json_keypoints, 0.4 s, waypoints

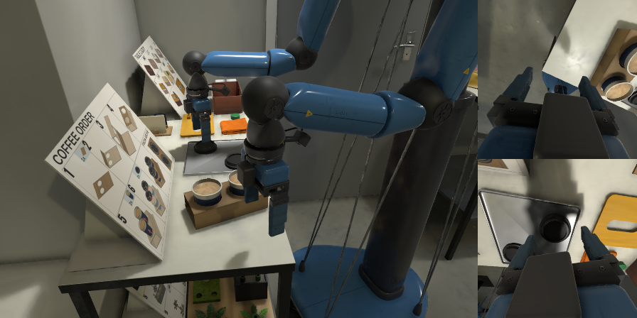R 498 -306 926, 0 0 -100, 7 -100 1, 90. L 492 199 982, 0 0 -100, 7 -100 0, 94. Base. Camera 681 632 1381, -27 -82 -51, -94 33 -3
{"right": {"points": [497.3, -305.1, 1046.1, 493.9, -250.7, 925.8, 501.7, -360.7, 926.4]}, "left": {"points": [491.7, 198.5, 1102.3, 496.1, 141.7, 982.3, 488.0, 255.4, 982.3]}, "base": [0.0, 0.0, 0.000]}

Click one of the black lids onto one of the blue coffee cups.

{"right": {"points": [489.8, -300.8, 1006.5, 485.9, -245.3, 886.7, 493.7, -355.4, 886.3]}, "left": {"points": [491.7, 198.6, 1102.3, 496.1, 141.8, 982.3, 487.9, 255.5, 982.3]}, "base": [-0.1, 0.0, 0.000]}
